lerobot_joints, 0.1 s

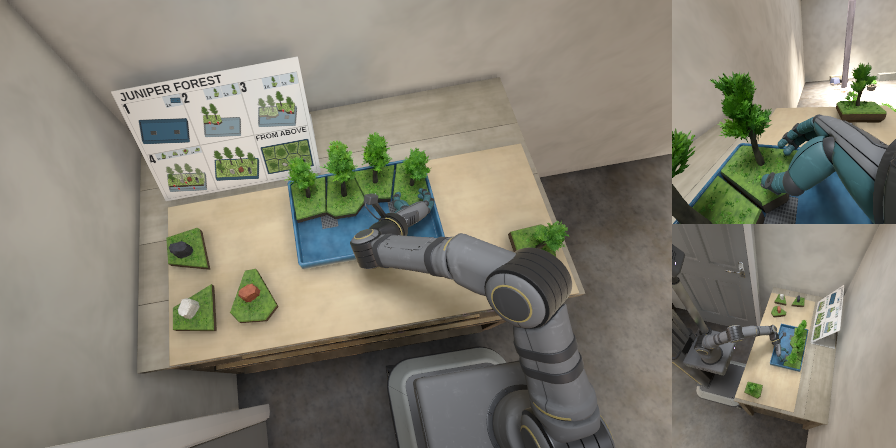R joints -7 48 32 96 87 -80 21, 568 112 95, 79 -9 -60, -11 -99 1, 39, tips 12 13 104, 17 65 105, 4 63 105. Torso joints 499. Base. Camera 181 282 961, 37 1 -93, -15 -99 -7
{"j1.pos": -7.5, "j2.pos": 47.8, "j3.pos": 32.2, "j4.pos": 96.4, "j5.pos": 86.8, "j6.pos": -80.0, "j7.pos": 20.8, "grip.pos": 48, "thumb_x.pos": 12.5, "thumb_y.pos": 12.6, "thumb_z.pos": 104.3, "index_x.pos": 17.5, "index_y.pos": 64.8, "index_z.pos": 105.3, "middle_x.pos": 3.6, "middle_y.pos": 63.3, "middle_z.pos": 105.2, "t1.pos": 498.5, "forward.pos": 0.0, "left.pos": 0.0, "turn_left.pos": 0.0}

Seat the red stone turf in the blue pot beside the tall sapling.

{"j1.pos": -6.2, "j2.pos": 40.8, "j3.pos": 35.2, "j4.pos": 112.0, "j5.pos": 79.3, "j6.pos": -75.8, "j7.pos": 27.5, "grip.pos": 59, "thumb_x.pos": 12.5, "thumb_y.pos": 8.8, "thumb_z.pos": 104.4, "index_x.pos": 17.8, "index_y.pos": 69.7, "index_z.pos": 105.0, "middle_x.pos": 3.5, "middle_y.pos": 69.3, "middle_z.pos": 105.1, "t1.pos": 499.0, "forward.pos": 0.0, "left.pos": 0.0, "turn_left.pos": 0.0}
